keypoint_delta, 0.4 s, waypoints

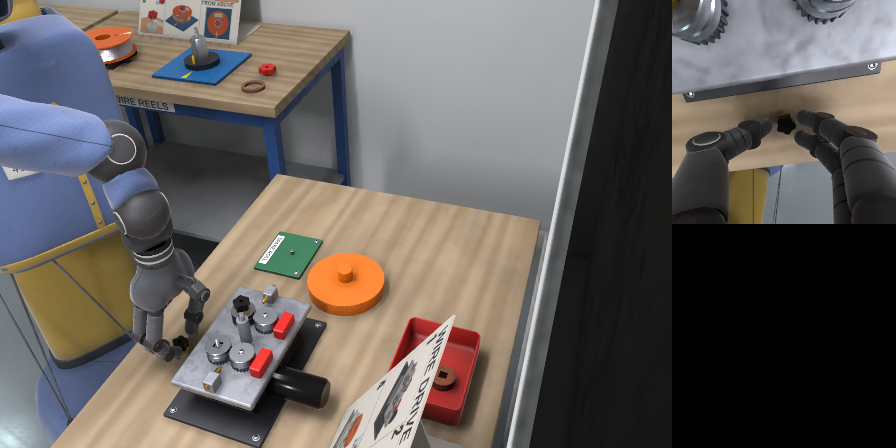R -312 778 712, -1 100 0, -56 0 -83, 29, tips 0 -27 175, 15 25 177, -15 25 177. Base. Camera 809, -4 61 79, 100 6 0

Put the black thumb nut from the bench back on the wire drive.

R499507500503500505498501497t500498502i500503501m500502501 B500500500
